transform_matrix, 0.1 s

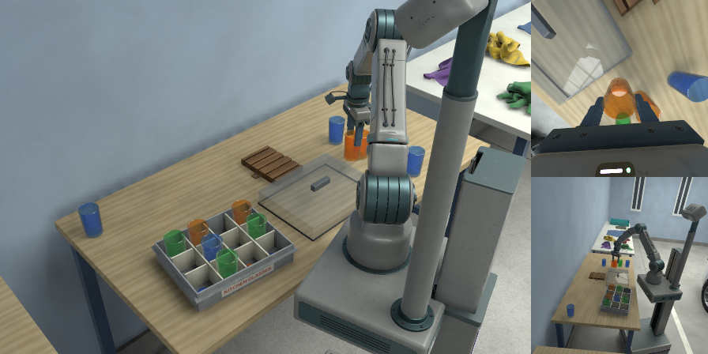R 318 -465 121, 0 -1 -100, 69 -72 0, 55. Base. Camera -216 977 1076, 41 -69 -59, -86 -51 -1
matrix: 0.721 0.693 0.001 0.318 0.693 -0.721 -0.006 -0.465 -0.004 0.005 -1.000 0.121; gripper: 0.055
base: 0.000 0.000 0.000

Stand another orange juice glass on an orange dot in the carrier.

matrix: 0.721 0.693 0.002 0.325 0.693 -0.721 -0.006 -0.451 -0.003 0.005 -1.000 0.178; gripper: 0.047
